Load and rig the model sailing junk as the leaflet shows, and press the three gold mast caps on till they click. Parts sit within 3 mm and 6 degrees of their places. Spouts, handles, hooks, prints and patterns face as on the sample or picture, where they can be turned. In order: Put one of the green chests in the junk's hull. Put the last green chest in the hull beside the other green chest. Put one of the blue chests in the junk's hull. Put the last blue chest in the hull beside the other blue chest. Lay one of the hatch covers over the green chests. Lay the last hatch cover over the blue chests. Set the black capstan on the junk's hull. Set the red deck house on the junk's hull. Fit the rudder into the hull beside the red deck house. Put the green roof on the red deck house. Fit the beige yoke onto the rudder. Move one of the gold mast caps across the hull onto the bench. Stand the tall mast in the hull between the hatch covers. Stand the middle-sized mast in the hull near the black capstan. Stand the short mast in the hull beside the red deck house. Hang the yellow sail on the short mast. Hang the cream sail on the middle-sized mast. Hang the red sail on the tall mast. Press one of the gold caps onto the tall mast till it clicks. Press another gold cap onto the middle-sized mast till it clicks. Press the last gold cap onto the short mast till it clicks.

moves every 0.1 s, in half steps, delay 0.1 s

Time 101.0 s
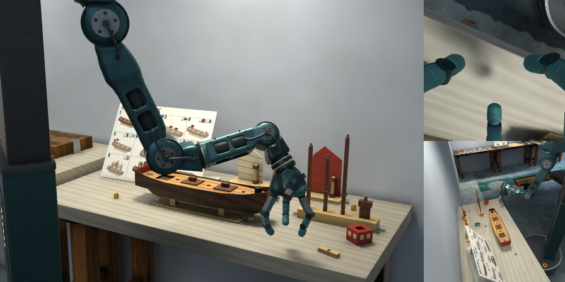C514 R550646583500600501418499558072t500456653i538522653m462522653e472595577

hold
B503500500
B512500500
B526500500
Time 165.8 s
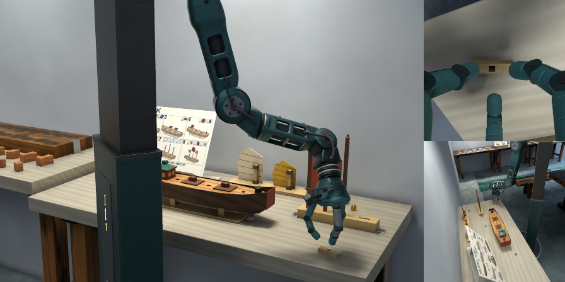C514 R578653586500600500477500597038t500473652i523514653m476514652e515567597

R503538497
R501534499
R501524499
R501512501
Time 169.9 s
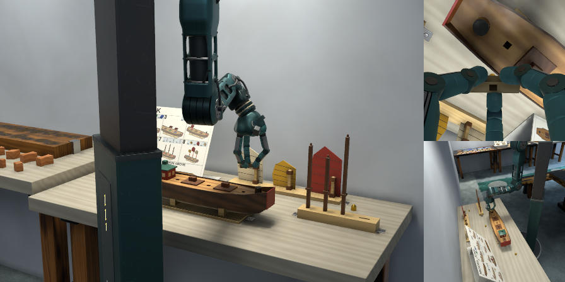C514 R527622656501600499405501533020t500483651i514508651m482510653e495570598

R406482560501464501500
R403480555501466501500
R400480549500466503500
R399480545500466503500
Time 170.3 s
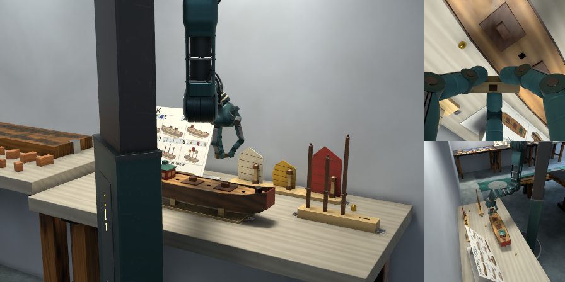C514 R508618669501600500400501509020t500483651i514508651m482510653e494569605

R396482542501468501500
R397482540500470500500
R397480540500470500500
R399482539500470503500
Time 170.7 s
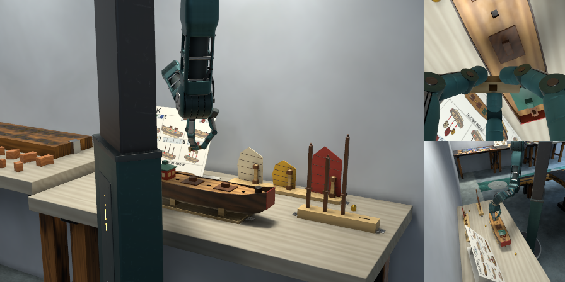C514 R487614677501600500401501485020t500483651i514508651m482510653e489568613

R396488539500470503500
R397498540500472503500
R400516541501472501500
R407534536501474501500
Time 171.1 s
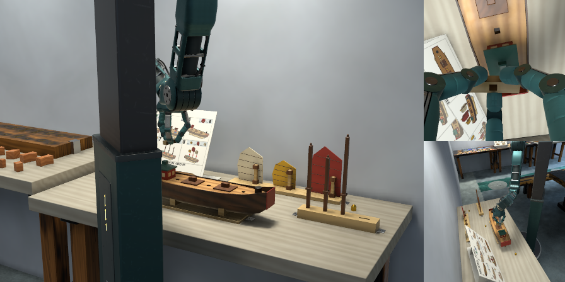C514 R465612686500600500406500465020t500483651i514508651m482510653e480564622

R427558528500478500500
R452572519501482501500
R476568509501488501500
R490548504
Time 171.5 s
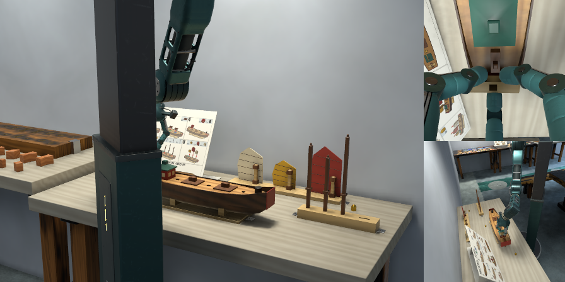C514 R450623692501600500414501450020t500483651i514508651m482510653e471559629

R499526501
hold
hold
hold
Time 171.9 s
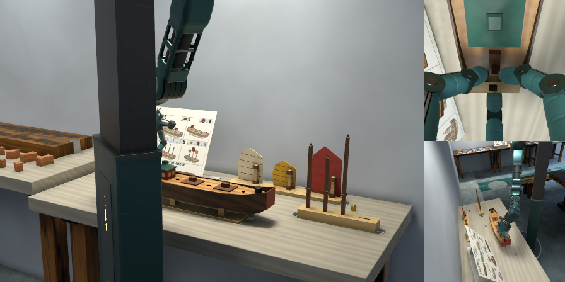C514 R448629692500600500415500448020t500483651i514508651m482510653e470559630

R504506496501500504500
R506512494503498509500
R506514494503498509500
R504510496503498506500
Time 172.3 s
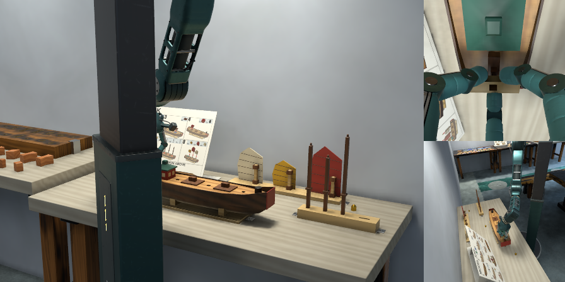C514 R449631692497600501415498447020t500483651i514508651m482510653e472560628

hold
R500502500
hold
hold
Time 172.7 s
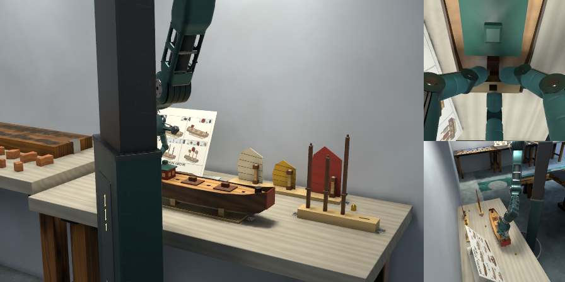C514 R449632691495600502416497447020t500483651i514508651m482510653e473561627

R500502503500498500500
R500504503
R500506503
R500506500
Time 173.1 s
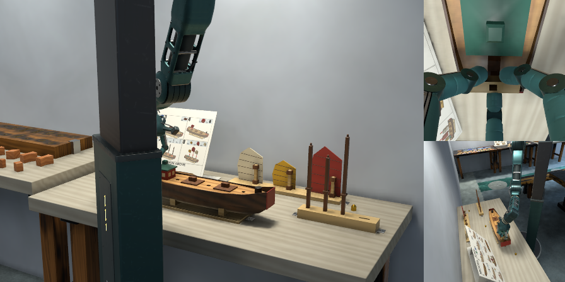C514 R449633692495600502416497446020t500483651i514508651m482510653e473561627

R500508500
R500510500
R500506500
hold
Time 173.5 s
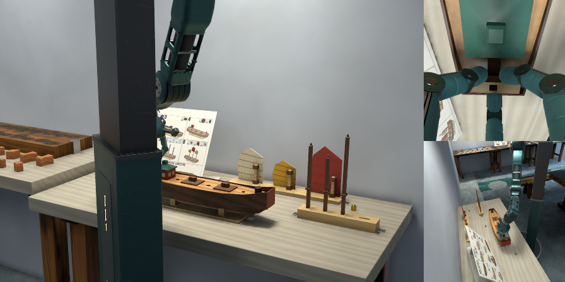C514 R449634692495600502416497446019t500483651i513508651m482510653e473560628

hold
Rt500503499i495497498m509495496
R500504500t500504498i494497497m510494495
R500506500
R500510500m509495496
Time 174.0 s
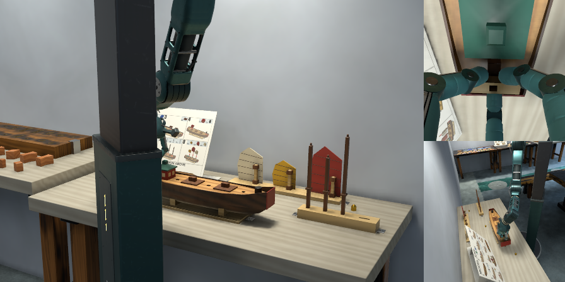C514 R449634692495600502416497446018t500484651i513507651m482510652e473560628

R500512500m510494496
R500512500t500504499i494496497m511494495
R500512500t500504498m512493494
R500512500
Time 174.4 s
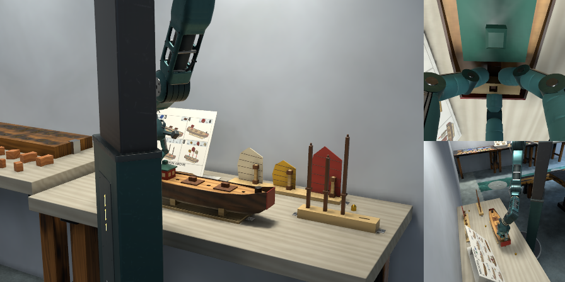C514 R449636692495600502416497446017t500484651i512507650m482510652e473560628

Rm511494495
hold
Rt500504498i493496496m512493494
hold
Rt500505498i492496496
Rt500501499i496498498m509495496
Rt500495501i504502501m501499499
Rt500491502i509505502m496502500
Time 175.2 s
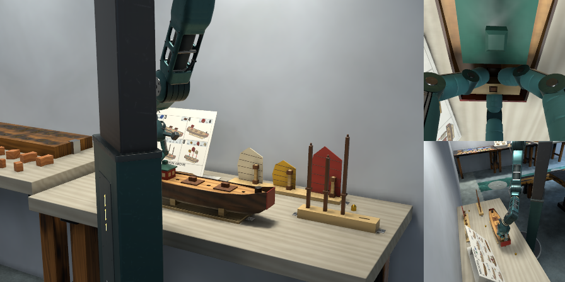C514 R449637692495600502416497446017t500484650i512507650m482510652e472560628

Rt500491503i510506503m496502501
Rt500492502i509505502m495503501
Rt500497501i504502501
Rm495503502
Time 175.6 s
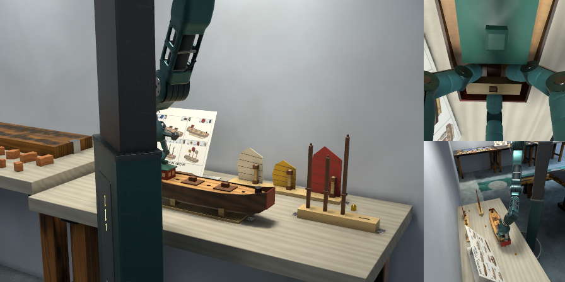C514 R449637692495600502416497446032t500475653i521512653m481511651e472560628

Rt500501500i499500500m495503502
hold
hold
R500492500497500497500
R497480500496502496500
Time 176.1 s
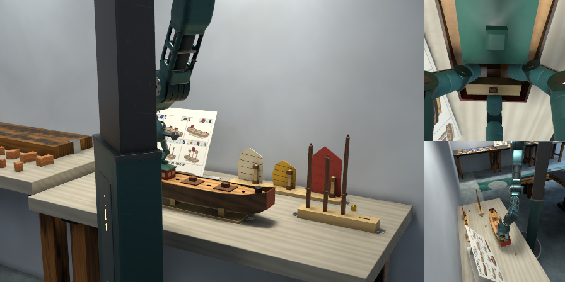C514 R449637692495600502416497446035t500474653i522513653m478513652e472560628

R494472503497502494500m499501501
R494470503497502494500m502499500
R497474503497502494500
R497482503497502497500t500504500i497498500m504498499
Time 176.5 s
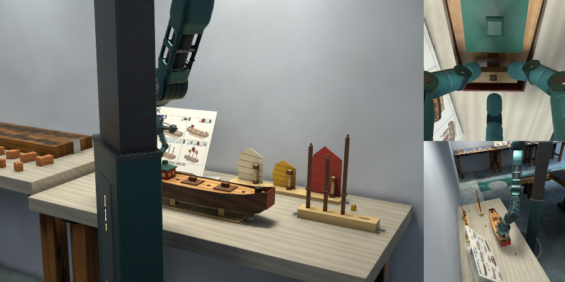C514 R448631692499600500415499447036t500474653i522513653m476514653e471559630

R489492505t500506500i495497500m506497500
R480496511t500506500m505497500
R484498510t500506500i495497500m505497500
Rt500502499i498499499m502499499
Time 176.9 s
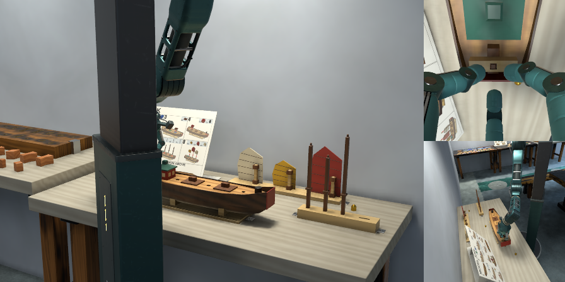C514 R446629694499600499415499448025t500480653i518510653m481511653e468557632

Rt500506497i492495496m508495496
R500500500t500501500i498499500m503498500
Rt500503499i496498498m504498498
R500502500t500506497i493496496m507496496
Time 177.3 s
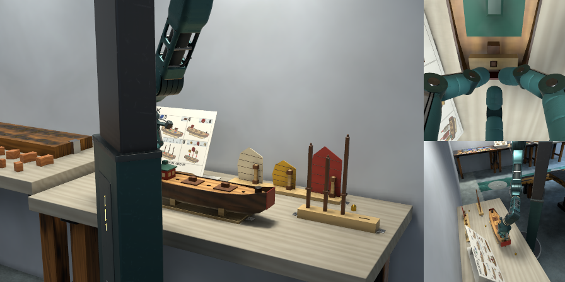C514 R446630694499600499415499448014t500485652i513507651m487508652e468556633

R500506500t500499501i501501501m499501501
R500512500
R500514500
R501516499
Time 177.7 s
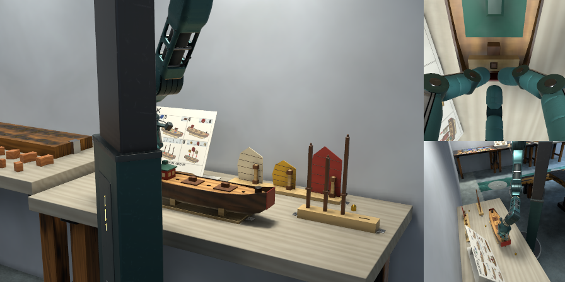C514 R445631694499600499415499448014t500485652i513507652m487508652e468556633

R501516499
R500514500
R499516499
R499518499
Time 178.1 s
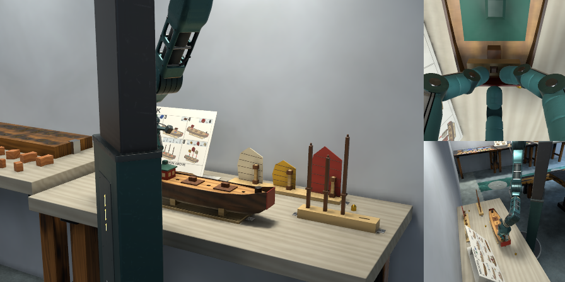C514 R446633694500600499415499448015t500485652i514508652m486508652e467555634

R500518497
Rt500498501
hold
R500518497t500497502i502501502
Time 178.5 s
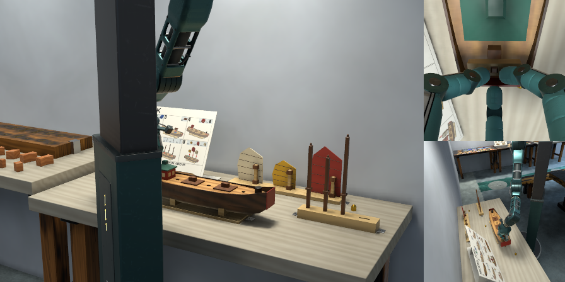C514 R446634694500600500415500448014t500485651i513508651m486508652e466555635

hold
R500510497
R500502497t500496502
R500498497
R501492499t500493502i505503502m498501500
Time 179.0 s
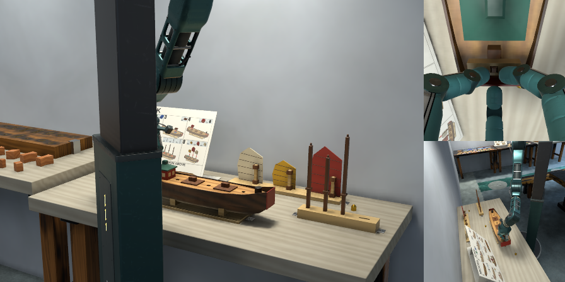C514 R445633694500600499415499448015t500485652i513508652m486508652e467555634

R511490492t500488501i511506501m493504500
R521492488t500491500i509505500m492505500
R517498489t500496499i505503499
R506498497
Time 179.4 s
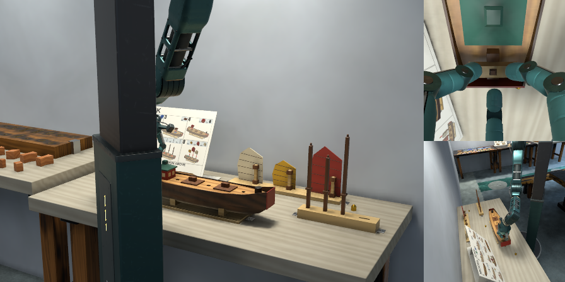C514 R448632693500600499415499448032t500474654i521512654m481511652e469558631

Rt500501499
R499500501
hold
R500502500
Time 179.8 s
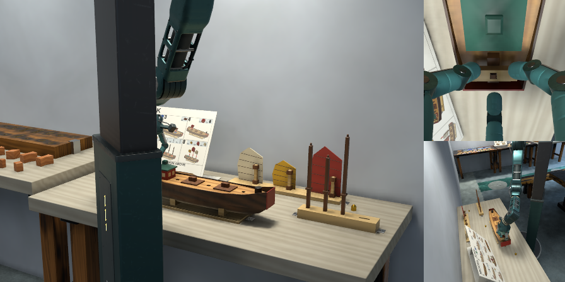C514 R448632692499600499415499448036t500474652i523513653m478513653e470558631

R501510499
R501520499
R500524500
R499520501
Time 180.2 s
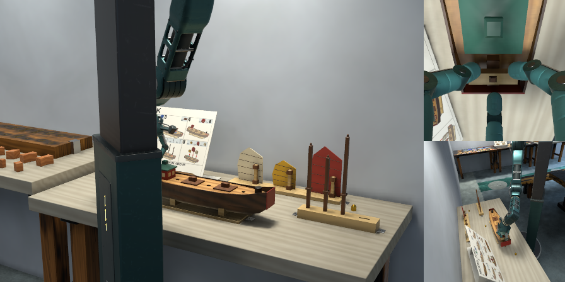C514 R448634692499600499415499448036t500474652i523513653m478513653e470558631

hold
R501506499
hold
hold
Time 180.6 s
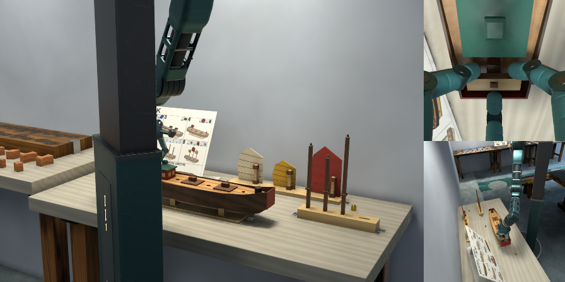C514 R448636692499600499415499448034t500474652i523513653m479512651e469557632

R499500499m496502502
R499490499t500499500i501500500m495503502
R500476500t500503500i497498500m499500501
R513454499497494500500t500503499i496498498m503498499
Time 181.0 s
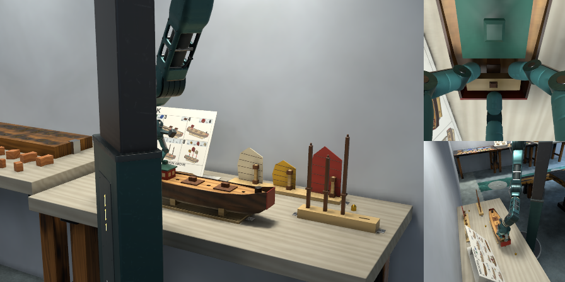C514 R448636692499600499415499448036t500474652i523513653m478513652e469557632

R530438496494488503500t500510496i487492494m514492494
R560444493494482506500t500501500i498499500m502499500
R585464487493480507500t500503499i496498499m504497498
R599486485491478508500t500509497i490494495m510494495
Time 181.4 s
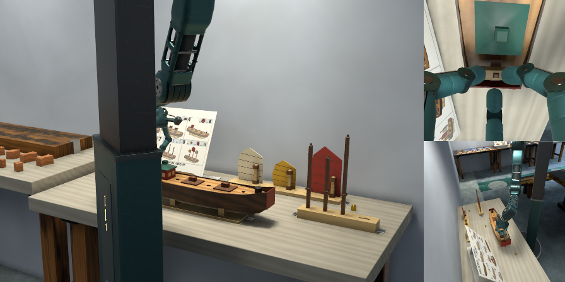C514 R454625692498600496419496442019t500481650i515508650m485509650e475561627

R604500486491476508500t500499501i501500501m500500501
R598512486493478507500t500502500i496498499m504497499
R586516489494482506500t500493503i509505504m492505504
R561518491497488503500t500496502
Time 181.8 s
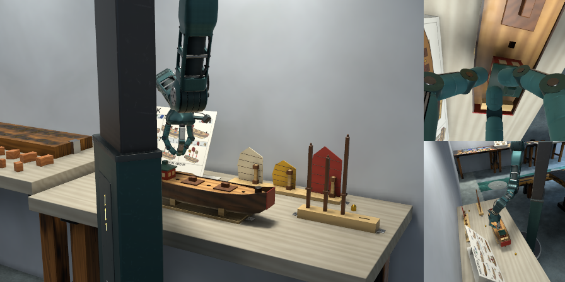C514 R475624688493599490430487430015t500482651i512507650m488507650e487566619

R540518495499494501500i506504503
R518514496
hold
hold
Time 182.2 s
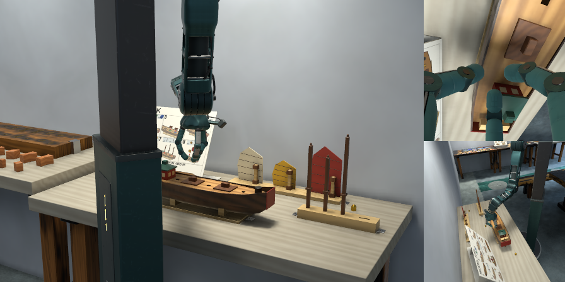C514 R484627687491599487434485426026t500478653i519511652m482510652e490567617

hold
hold
hold
B509500500
B522500501
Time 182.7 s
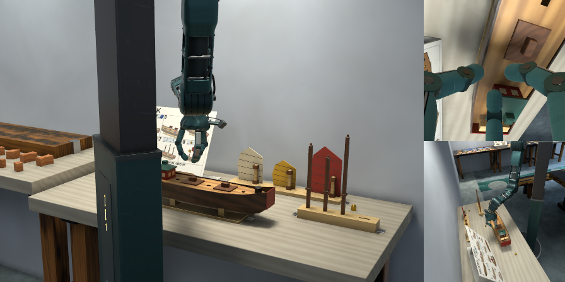C514 R484628687492599488434485426027t500478653i519511653m482511652e490567616

B530500501
B525500501
hold
hold
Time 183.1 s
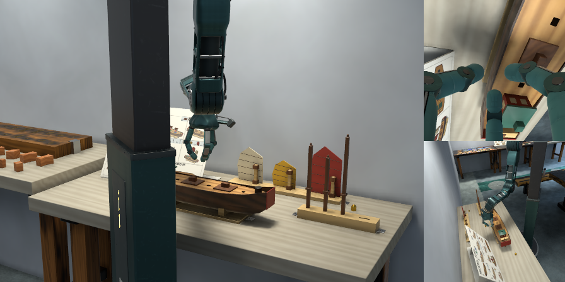C514 R493628691491599487434485426027t500478653i519511653m482511652e499567621

R486496494
hold
hold
hold
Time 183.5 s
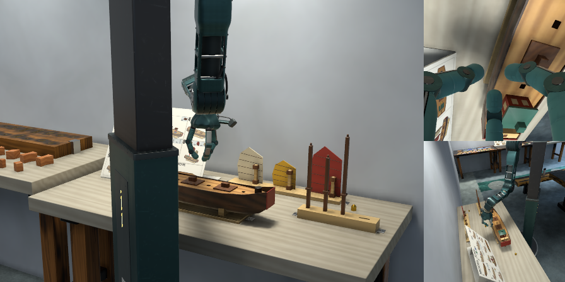C514 R492627691492599488434486426027t500478653i519511653m482511652e499567621

hold
hold
hold
hold
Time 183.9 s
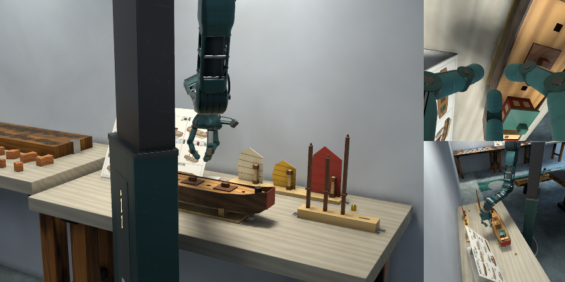C514 R494628692491599487434485426027t500478653i519511653m482511652e499567621

E513500
E539500
E571500
E593500
